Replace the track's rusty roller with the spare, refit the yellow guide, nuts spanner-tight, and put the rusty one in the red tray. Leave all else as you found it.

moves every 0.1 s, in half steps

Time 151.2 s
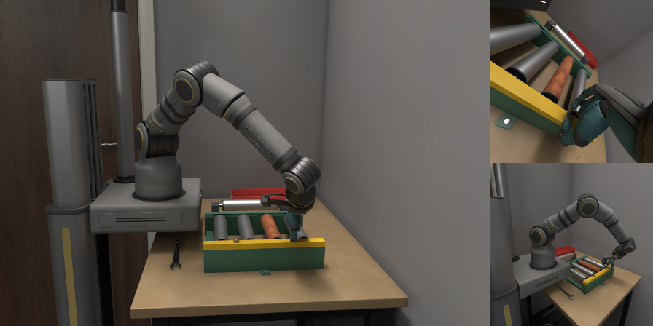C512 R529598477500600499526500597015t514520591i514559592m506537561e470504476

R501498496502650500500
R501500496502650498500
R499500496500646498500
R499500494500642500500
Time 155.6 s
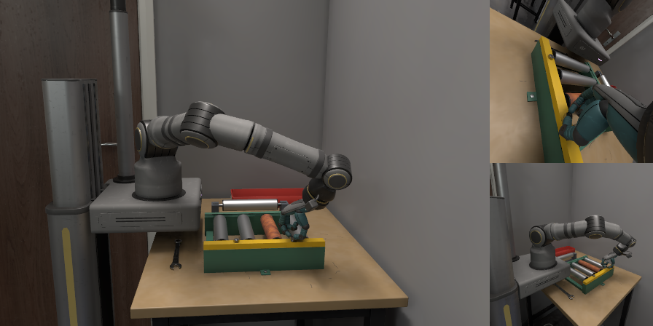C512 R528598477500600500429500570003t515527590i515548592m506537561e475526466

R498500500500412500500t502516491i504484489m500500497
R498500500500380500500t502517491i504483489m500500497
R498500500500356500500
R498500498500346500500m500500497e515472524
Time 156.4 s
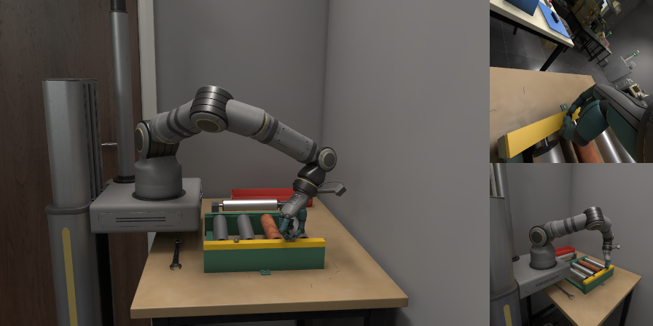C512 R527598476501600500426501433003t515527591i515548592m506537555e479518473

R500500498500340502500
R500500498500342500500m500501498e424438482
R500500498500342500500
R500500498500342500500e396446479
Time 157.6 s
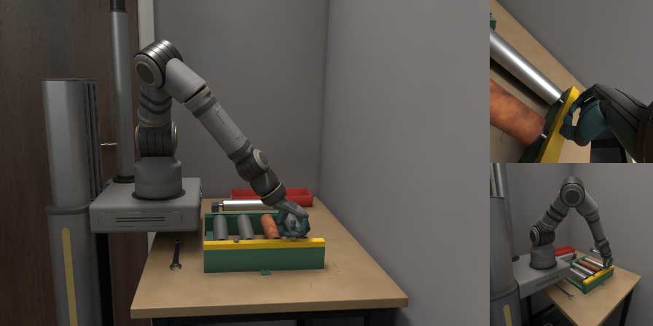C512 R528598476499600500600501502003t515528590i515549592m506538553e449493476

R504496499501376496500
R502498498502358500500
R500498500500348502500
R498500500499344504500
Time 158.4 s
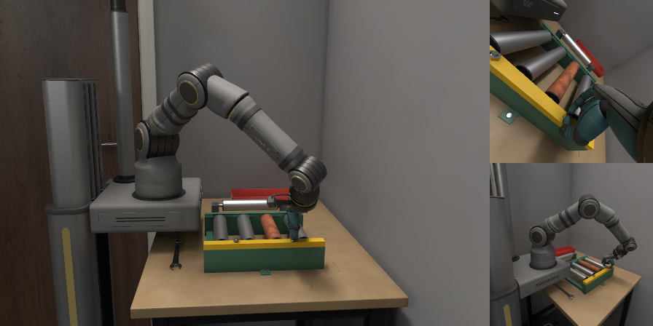C512 R528597477501600500490501600003t515527591i515548592m506538553e472505476

R498502498500342502500t501517490i504484488
R498500498500374502500t501509496i502492495
R500500498500422502500t500499500i500499500
Ri500501500
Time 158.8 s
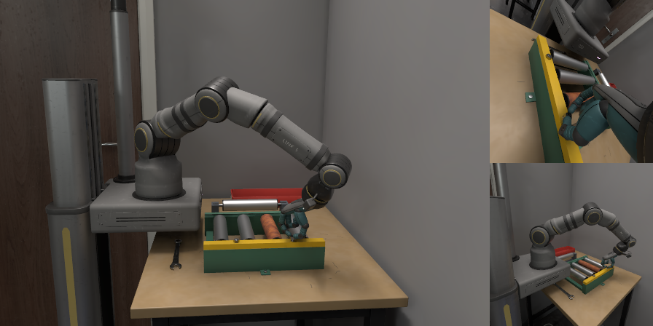C512 R528597477500600500434500575003t515527591i516548592m506538553e482513479

R500502498500492500500t500498500i499502500
R502500498500516500500t500497500i500503500
R502500500500538500500t500496500i500503500
R502500500500572500500t499492501i499510499m500499504
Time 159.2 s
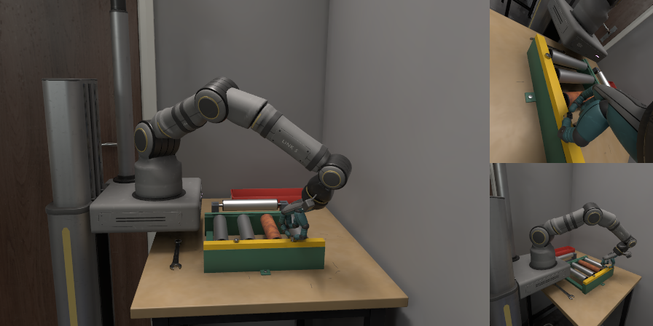C512 R528598477500600500439500579009t515523591i515551592m506538553e482513479

R502500500500604500500t499496500i499508499m500499506
R502500498502630500500m500498506
R502498496502642500500m499500505
R502498496502648500500m499500504
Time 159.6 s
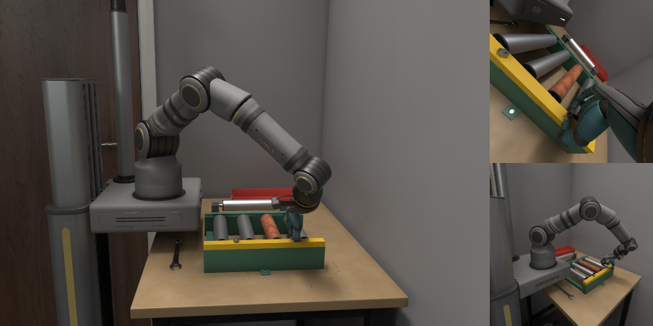C512 R529598477500600500503500600015t514520591i514559591m505536560e474507476

R501498496500648500500
R501498496500648500500
R501498496500648498500
R499498496500648498500
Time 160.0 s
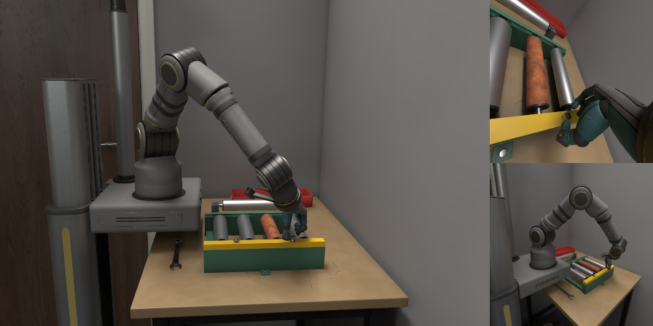C512 R529597476500600500568500573015t514520591i514559591m505536562e462496478

R499500494500648498500
R493506495500640502500
R488508497501624504500t500501500e408536432
R488502497501610504500e418560417
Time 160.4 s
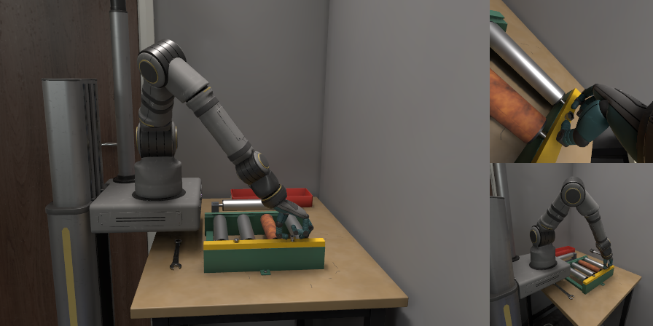C512 R528599476500600501600501497015t514520591i514559591m505536562e451493477

R495494495500612502500e452562429
R501490494498624500500
R502492496496636499500e553538480
R500496498496644499500e585532497
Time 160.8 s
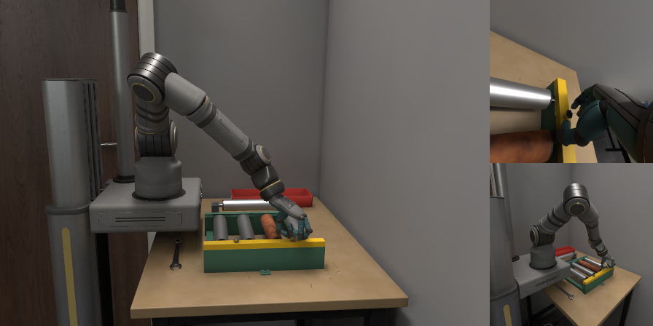C512 R528598476499600502576502435014t514521591i514559591m505536562e447501468

R500498500496648499500
R500498502496648499500e611540516
R499500504496648501500
R499500504498648502500
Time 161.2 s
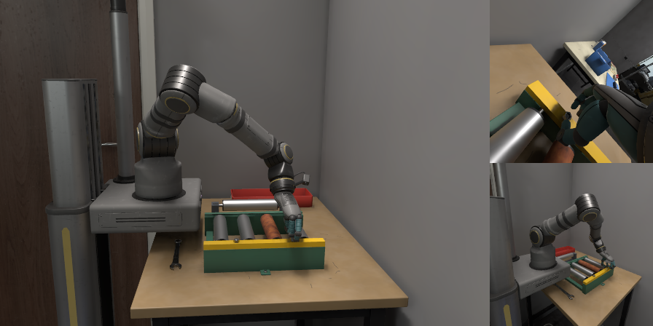C512 R528597476501600501514501401014t514521591i514559591m505536562e463507469

R499500504498620504500e578546518
R499498504498576502500
hold
hold
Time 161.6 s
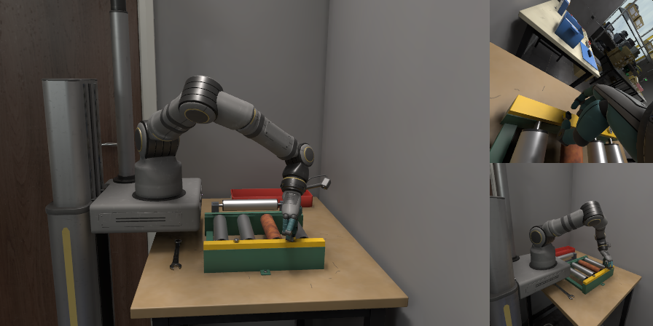C512 R527597476500600500462500408014t514521591i514559591m505536562e473513471

hold
hold
Rt500503500i500497500
R500500498500498500500t500504500i500495500
R500500498500496500500
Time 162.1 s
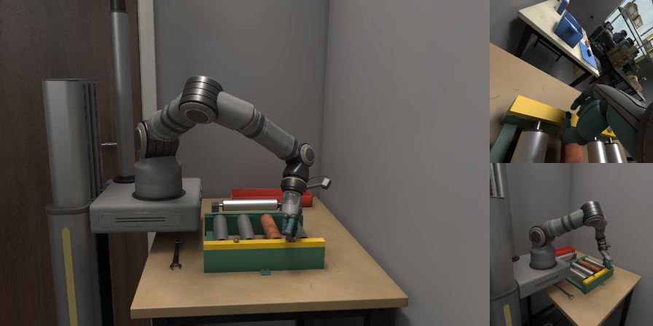C512 R527597476500600500462500408010t514523591i514556592m505536562e473513471

Rt501503500i501495500
R500500500500494500500i501495500
Rt500502500i500495500
R500500500500496500500t499497500i500495500
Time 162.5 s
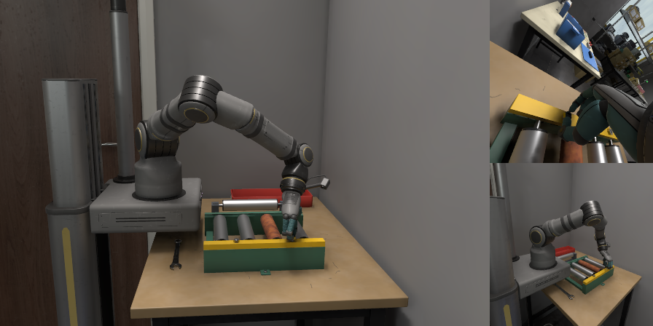C512 R527597476500600500465500406005t515526591i515551592m505536562e473512471

R500500500500496500500i500495500
R500500500500496500500i501495500
R500500500500492500500
R502500500500474500500t501504498i501497497
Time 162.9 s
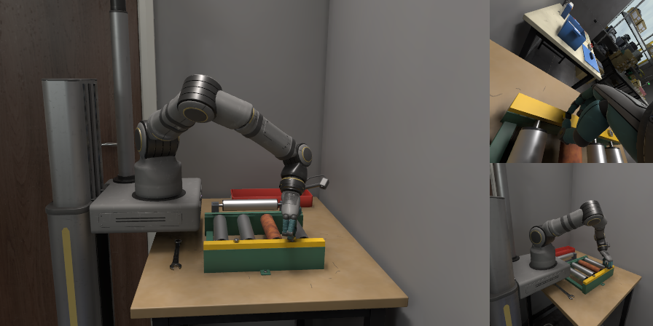C512 R527598476500600500467500405007t514523591i516547593m505536562e472512471

R502500500500450500500t501510496i501492494m500500498
R502500498500412500500t502515493i502488491m501500497e447468487
R502498498500380500500t502514493i503487491
R502498498500358500500t502515493i503486491m500500497e400458479
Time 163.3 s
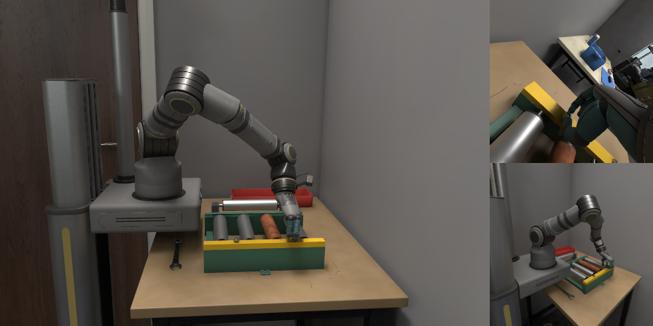C512 R527598476501600500515500401003t514526590i516547591m506536559e466508470

R504500499500348502500m500500497
R502500500500344502500e385470485
R502500502500348500500m500500497
R500500502500366500500
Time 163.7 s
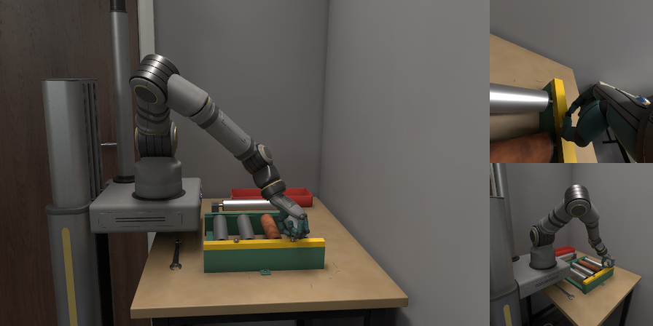C512 R528597475499600500584501445003t515526590i516547592m505536556e449502467

R500502502500386498500
R498504504500404500500m500500498
R498506504500414500500
R500500502500422498500
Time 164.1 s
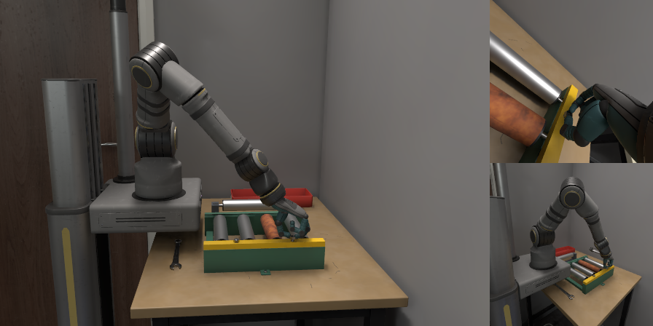C512 R528598476499600500600501491002t514528589i515549592m505537554e447495474

R502496500500426498500
R504494499500428498500t502511495i503482489m500501499
R502496498500432500500
R500498500500450500500
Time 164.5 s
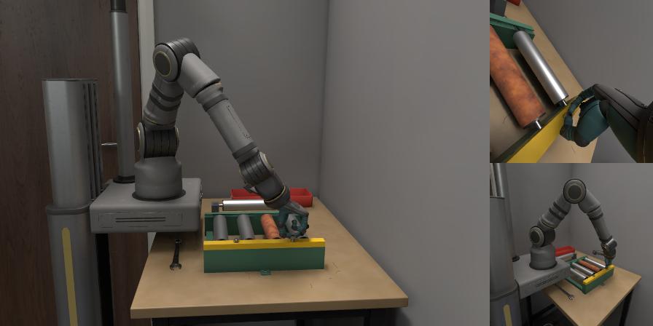C512 R529597476500600500593500536003t514527590i516548593m505537553e458490483

R498500500
hold
hold
hold
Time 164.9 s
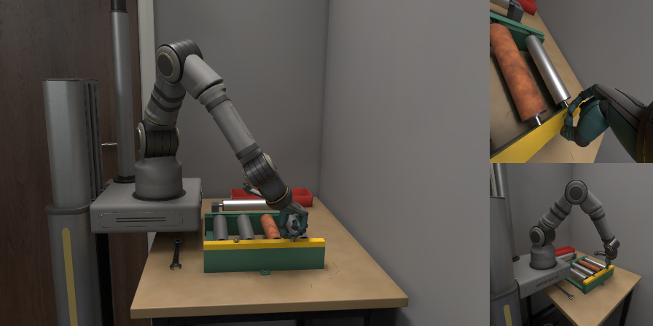C512 R529598476500600500590500544003t513528590i516548593m505537553e460491483

Rt503511495i502485490
R498498498t503508496i502487491
Rt502506498i501488493
R498494498t502505498i502490494
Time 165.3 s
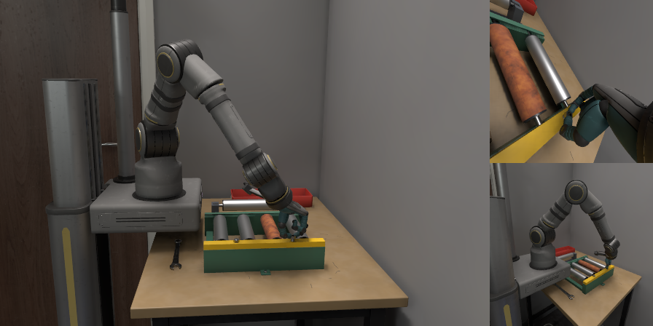C512 R529597476500600500590500544003t514528590i517548593m505537553e460491483

R498490500t501504498
R499486496t501503499i499491494
R500482484500502500500t501502499i499492495
R501482464
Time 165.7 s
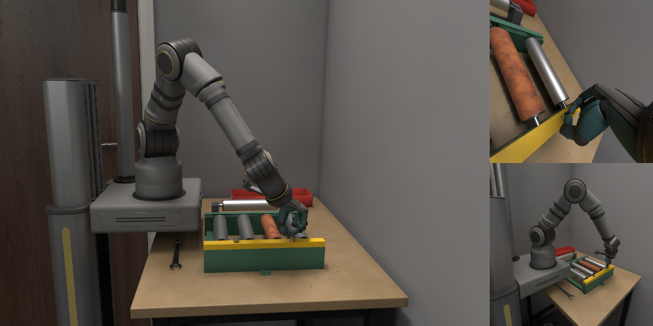C512 R528596476500600500590500544000t515529590i516546591m505537553e459490484

R503486442t500503499i501494498
R507494428t500503499
R507508426t499501501i499502503m500499510
R505522432t499504501i499501502
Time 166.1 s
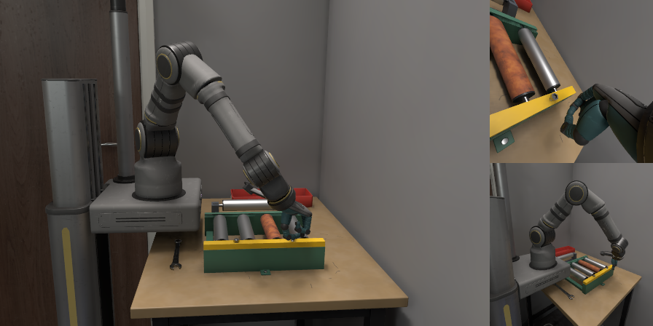C512 R529595465500600500590500543000t515530590i516542590m506536557e460492481

R504546454t500504501
R501544474t500505501
R501532490t500505500
Rt501502499i501497499m500500499
